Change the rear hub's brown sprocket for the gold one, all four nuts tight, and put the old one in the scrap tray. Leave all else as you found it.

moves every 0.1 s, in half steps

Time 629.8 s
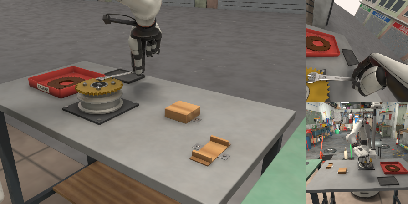C523 R484578508498600509495491599008t522553676i534580678m508586678r486561579l469560572e411486413

R508500482500506500500
R507500485499506498500
hold
R505498490
hold
hold
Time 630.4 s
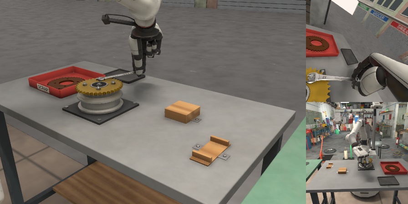C523 R484578507498600510498490600008t522553676i534580678m508586678r486561579l469560572e410485413

R507500485498504501500
R508500482498506501500
R507500485499506498500t506520493i495477490m500483492
hold
R504498488
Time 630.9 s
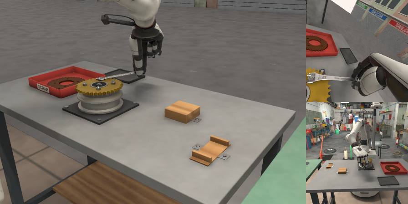C523 R485578506498600510501490600008t522553676i535580678m510586678r486561579l469560572e409484412

hold
hold
R505500485498504501500
R506500481498506501500
R505500483499504498500
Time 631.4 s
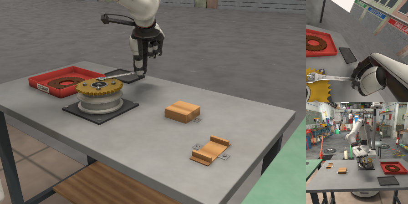C523 R486578505498600509504491599008t523553676i536580678m510586678r486561579l469560572e409484411

R503500486
hold
Ri493476489
hold
R503500486498504501500
R506500481498508501500
hold
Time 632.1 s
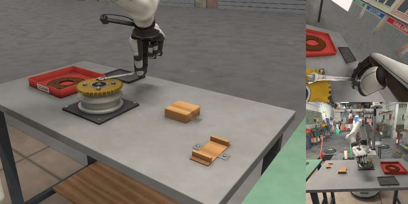C523 R486578504498600509506491599008t522553676i535580678m510586678r486561579l469560572e408483411

hold
R502500489499500498500
hold
hold
R503500486500504500500
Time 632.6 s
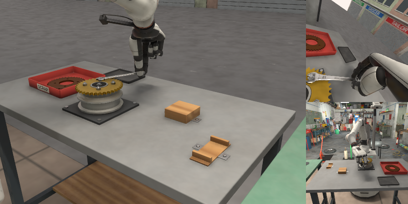C523 R486578503499600510508491599008t522553676i535580678m510586678r486561579l469560572e407483410

R504500482500506500500
R504500482
R503500486497502499500
hold
Rt506520493i494477490
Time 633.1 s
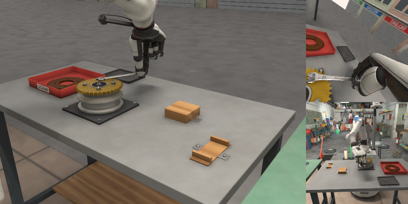C523 R486578502499600509511491599008t522553676i535580678m510586678r486561579l469560572e407482410

hold
R503500484500504500500
R504500482500508500500
R504500482
hold
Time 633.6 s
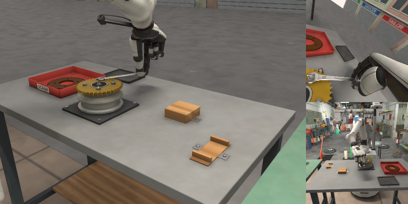C523 R487578501499599510514490599008t523553676i535580678m510586678r486561579l469560572e406482409

hold
hold
R503500484497504499500
R504500482497506499500
hold
R502500487500502500500
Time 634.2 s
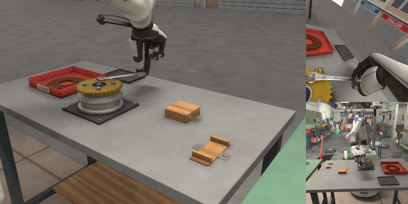C523 R487578500500600510516491598008t523553676i535580678m510586678r486561579l469560572e405481408

hold
hold
R503500484497504499500
R503500480498506501500
hold
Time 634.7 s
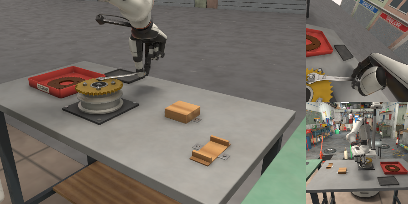C523 R487578500500600510519491598008t523553676i535580678m510586678r486561579l469560572e404481408

R502500487500502500500t502525490i495485494m498485494
R500500489
hold
R503500490497502499500
R503500486497504499500
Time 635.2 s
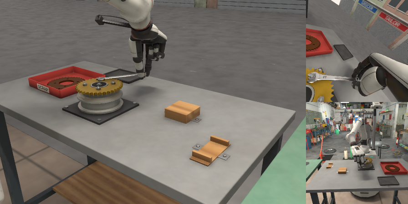C523 R487578499500600510520491597008t521555675i534581679m508587679r486561579l469560572e404480407

R505498483499506498500t504523491i496482494m500484493
R505498483
hold
R504500488498502501500t503521492i496480492m499482492
hold
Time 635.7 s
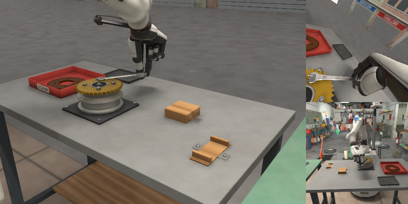C523 R487578498500599510523490597008t521556675i535582679m509588679r486561579l469560572e403480407

hold
R503500497499494498500
R501500504502486499500
R501500508500486500500
R500498511500488500500
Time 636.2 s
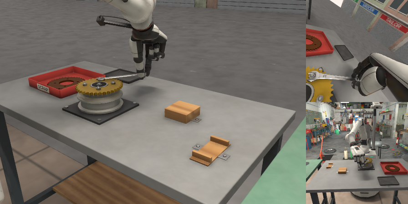C523 R487578499499599511517489598008t522555675i535581679m508586678r486561579l469560572e405481408

R502498510500492500500
R503498508500494500500t503524490i495483493m500486493
R506498504
R508498504
R510498505t503522492i496485495m500489495
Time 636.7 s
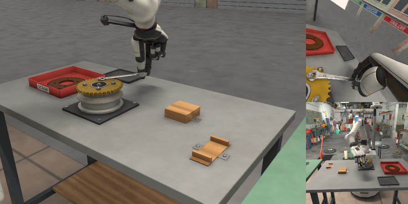C523 R488578501499599510511490599008t522553675i534580678m508584678r486561579l469560572e408483410

R511498507t502517494i497488495m500492496
R511496507
R511494507
hold
hold
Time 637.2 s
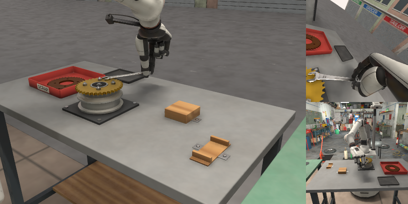C523 R491578503499599510511490599009t521552675i534580678m508585678r486561579l469560572e410485411

hold
R497480499
R497462499502498499500
R493448505502488499500t503518494m500490496
R488450515500474500500t503517494i497488496m501491497
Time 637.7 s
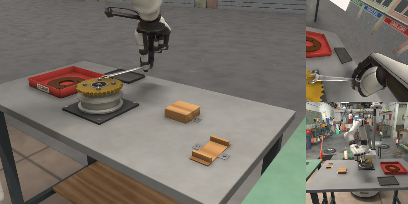C523 R490571504499599511507489599009t521552676i534580678m508585677r486561579l469560572e409484410

R486466526498458501500t503520493i497487495m500490496
R483486536498446501500t503523492i497485495m500489496
R482498538501442502500t503526490i497484494m500488495
R481502537501442502500
R484510531499448503500
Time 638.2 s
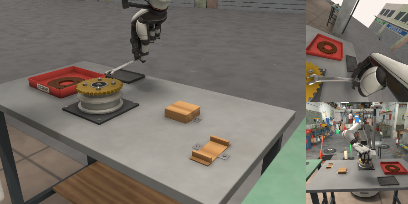C523 R486566512496599509466490593008t522552676i535579678m509585677r486561579l469560572e421497421

R484520531499454503500
R490536520499470503500
R495544508
R498538501501498502500
R497528499
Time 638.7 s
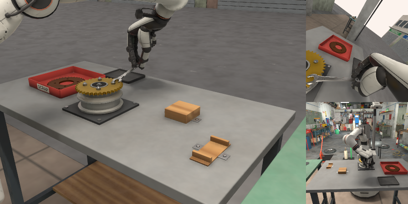C523 R484576518493600507441490580008t522552676i535579678m509585677r486561579l469560572e429510429

R499514498
hold
hold
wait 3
R497498497500502500500
R494498496500504500500
